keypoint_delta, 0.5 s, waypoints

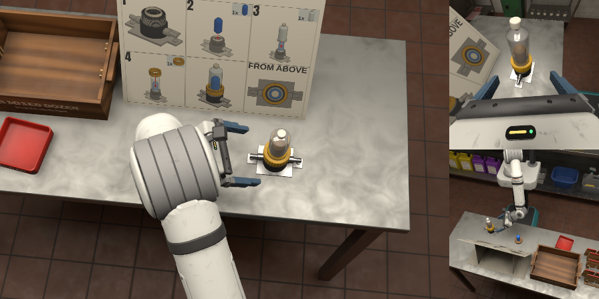R 54 1112 433, 77 62 14, 19 -1 -98, 110. Camera 1192, 0 93 37, 100 0 0

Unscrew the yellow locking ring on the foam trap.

R563531538530501423477499494
